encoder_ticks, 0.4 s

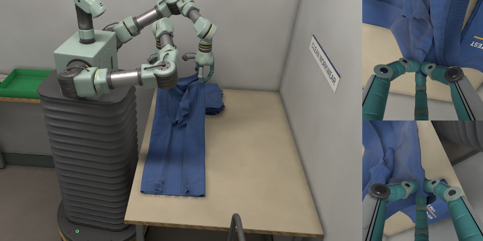R joints 97 -5 -72 104 -128 134 117, 333 102 1132, 0 -1 -100, -58 81 -1, 4, tips 0 -14 145, 7 1 147, -9 3 146. L joints 123 23 -118 90 149 -94 46, 520 124 1133, 0 0 -100, -78 62 0, 3, tips 0 4 146, 10 -7 144, -9 -9 147. Torso joints 412. Base. Camera 658 -1330 1936, -13 80 -58, 98 18 4
3156,1992,1232,3231,593,3570,3375,4,0,-14,145,7,1,147,-9,3,146,3448,2309,704,3069,3740,982,2567,3,0,4,146,10,-7,144,-9,-9,147,412,0,0,2048

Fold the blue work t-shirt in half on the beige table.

3150,2083,1243,3319,617,3574,3354,26,0,7,132,-27,-16,118,23,-13,119,3432,2231,726,3019,3749,987,2572,28,0,-22,128,-15,9,124,23,13,119,412,0,0,2048
